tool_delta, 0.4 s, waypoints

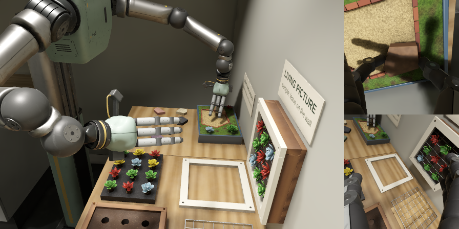R -41 366 559, 68 37 64, 73 -42 -54, 126, tips 0 -75 145, 23 74 147, 0 74 147, -23 74 147. L 253 644 1219, 0 100 0, 40 0 92, 51, tips 0 36 145, 23 -93 137, 0 -32 147, -23 -93 137. Base. Camera 721, 1 49 87, 100 -1 0

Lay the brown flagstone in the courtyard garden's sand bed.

R500500500 L498500511500499500485t500494499i500500500m500508498r500500500 B500500500
